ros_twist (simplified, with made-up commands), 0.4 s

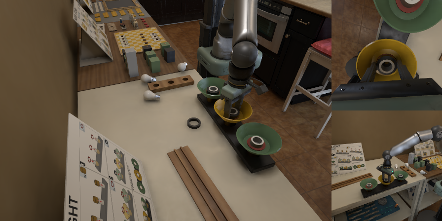R 553 -263 897, 1 0 -100, 38 -93 0, 51. Base. Camera 1055 -656 1424, -73 21 -65, 30 95 -3

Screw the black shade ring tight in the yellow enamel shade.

twist: {linear: {x: 0.000, y: 0.000, z: 0.000}, angular: {x: 0.00, y: 0.00, z: -0.02}}
gripper: {position: 0.066}
cmd_vel: {linear: {x: 0.000, y: 0.000}, angular: {z: 0.000}}
